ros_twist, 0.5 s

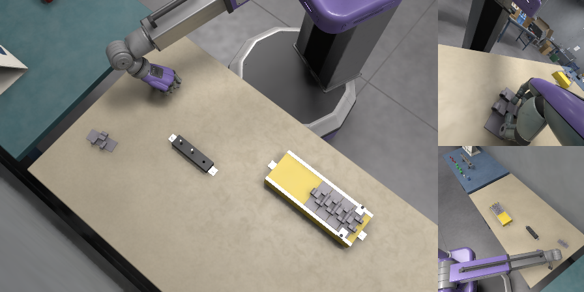R 620 57 1, 1 -1 -100, -84 54 -2, 5, tips 18 30 104, 18 65 105, 7 37 86, -9 31 78, -18 32 70. Base. Camera 801 751 1426, -16 -29 -95, -88 47 1

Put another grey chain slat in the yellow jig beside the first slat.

twist: {linear: {x: 0.000, y: 0.000, z: 0.000}, angular: {x: 0.00, y: 0.00, z: 0.00}}
gripper: {position: 0.003}
thumb: {thumb_x: 0.000, thumb_y: -0.002, thumb_z: -0.002}
index: {index_x: 0.002, index_y: -0.007, index_z: -0.002}
middle: {middle_x: 0.000, middle_y: 0.000, middle_z: 0.000}
ring: {ring_x: 0.000, ring_y: 0.000, ring_z: 0.000}
little: {little_x: 0.000, little_y: 0.000, little_z: 0.000}
cmd_vel: {linear: {x: 0.000, y: 0.000}, angular: {z: 0.000}}
